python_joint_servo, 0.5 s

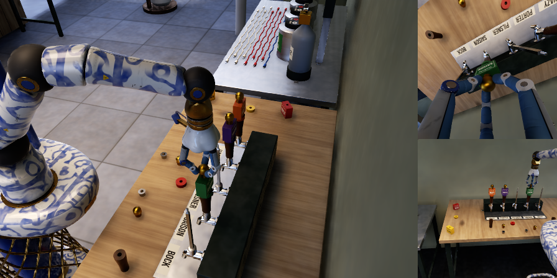R joints 4 34 25 75 -14 74 -12, 576 115 308, 0 1 -100, 83 55 0, 23, tips 0 -19 147, 19 8 146, -17 7 146. Torso joints 572. Base. Camera 816 -451 941, -27 70 -66, 94 33 -4
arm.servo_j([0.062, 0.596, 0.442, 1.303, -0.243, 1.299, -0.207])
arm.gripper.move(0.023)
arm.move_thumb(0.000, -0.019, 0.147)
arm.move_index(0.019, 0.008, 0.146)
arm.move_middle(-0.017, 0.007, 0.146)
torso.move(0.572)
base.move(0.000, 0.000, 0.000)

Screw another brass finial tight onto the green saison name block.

arm.servo_j([-0.085, 0.580, 0.206, 1.283, -0.106, 1.290, 0.785])
arm.gripper.move(0.008)
arm.move_thumb(0.000, -0.008, 0.143)
arm.move_index(0.009, 0.008, 0.142)
arm.move_middle(-0.009, 0.002, 0.142)
